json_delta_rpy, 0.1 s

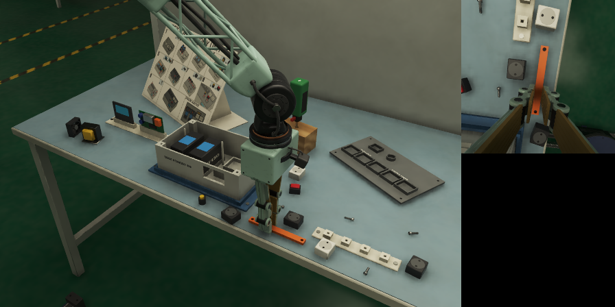R 626 -727 27, 0 0 -100, -100 0 0, 15. Base. Camera -66 -1096 759, 68 47 -56, 55 -83 -2

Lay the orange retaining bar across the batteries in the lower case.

{"arm": {"position": {"x": -0.1, "y": 1.0, "z": 16.4}, "grip": 0.05}}
